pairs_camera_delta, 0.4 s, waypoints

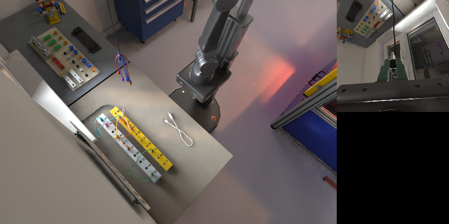R -231 -488 796, -70 34 63, 9 92 -39, 13. Base. Camera 1302, 5 -40 -92

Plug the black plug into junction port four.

position x=-1 y=-2 z=+0 rotation rx=+0.0 ry=+0.2 rz=+0.4 grip=-13 | base forward=+0 left=+0 turn_left=+0.0
